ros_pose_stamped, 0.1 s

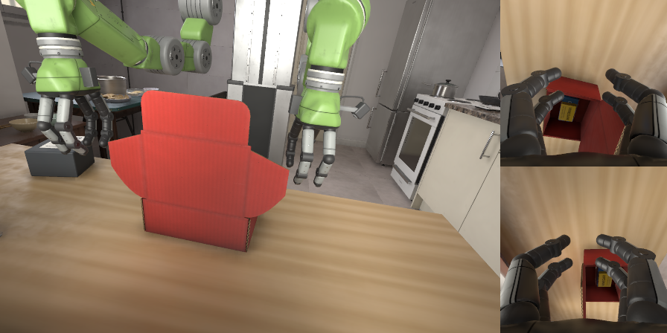R 613 -224 924, 3 10 -99, -100 1 -3, 34, tips 19 -25 146, 18 25 146, -18 25 147, -18 -25 146. L 549 190 914, 1 -4 -100, 97 24 0, 58, tips 19 37 146, 18 -38 146, -18 -37 146, -18 36 146. Base. Camera 1007 158 1103, -91 -14 -40, -19 98 9
right_pose: {position: {x: 0.6129, y: -0.2235, z: 0.9243}, orientation: {x: -0.703, y: 0.709, z: 0.026, w: 0.048}}
right_gripper: {position: 0.0336}
right_thumb: {thumb_x: 0.0188, thumb_y: -0.0247, thumb_z: 0.1463}
right_index: {index_x: 0.0184, index_y: 0.0249, index_z: 0.1462}
right_middle: {middle_x: -0.0184, middle_y: 0.0249, middle_z: 0.1466}
right_ring: {ring_x: -0.0184, ring_y: -0.0246, ring_z: 0.1462}
left_pose: {position: {x: 0.5490, y: 0.1903, z: 0.9136}, orientation: {x: 0.617, y: 0.787, z: -0.012, w: 0.016}}
left_gripper: {position: 0.0581}
left_thumb: {thumb_x: 0.0186, thumb_y: 0.0365, thumb_z: 0.1464}
left_index: {index_x: 0.0184, index_y: -0.0375, index_z: 0.1461}
left_middle: {middle_x: -0.0184, middle_y: -0.0369, middle_z: 0.1461}
left_ring: {ring_x: -0.0184, ring_y: 0.0364, ring_z: 0.1461}
base: {forward: 0.0000, left: 0.0000, turn_left: 0.000}

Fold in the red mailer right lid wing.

right_pose: {position: {x: 0.6134, y: -0.2234, z: 0.9240}, orientation: {x: -0.703, y: 0.709, z: 0.026, w: 0.047}}
right_gripper: {position: 0.0337}
right_thumb: {thumb_x: 0.0188, thumb_y: -0.0248, thumb_z: 0.1462}
right_index: {index_x: 0.0184, index_y: 0.0250, index_z: 0.1461}
right_middle: {middle_x: -0.0184, middle_y: 0.0250, middle_z: 0.1466}
right_ring: {ring_x: -0.0184, ring_y: -0.0247, ring_z: 0.1462}
left_pose: {position: {x: 0.5945, y: 0.2152, z: 0.9205}, orientation: {x: 0.678, y: 0.734, z: -0.025, w: 0.039}}
left_gripper: {position: 0.0580}
left_index: {index_x: 0.0184, index_y: -0.0373, index_z: 0.1461}
left_middle: {middle_x: -0.0184, middle_y: -0.0367, middle_z: 0.1461}
left_ring: {ring_x: -0.0184, ring_y: 0.0362, ring_z: 0.1461}
base: {forward: 0.0000, left: 0.0001, turn_left: 0.000}
